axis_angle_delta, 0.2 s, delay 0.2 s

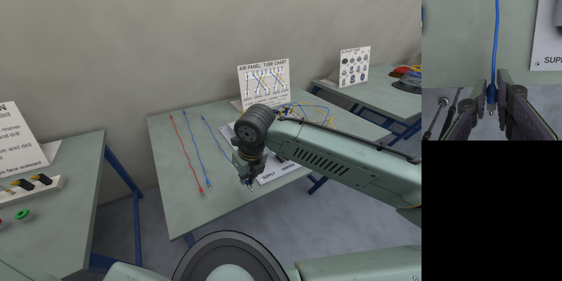R 516 -14 924, 8 -8 -99, 67 -73 12, 12. Base. Camera 234 25 1354, 69 21 -69, 30 -95 0

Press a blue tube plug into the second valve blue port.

position: 3.8 -1.4 11.2; rotation: 0.35 -0.90 -0.24 15.5; gripper: 0.0
base: 0.0 0.0 0.0
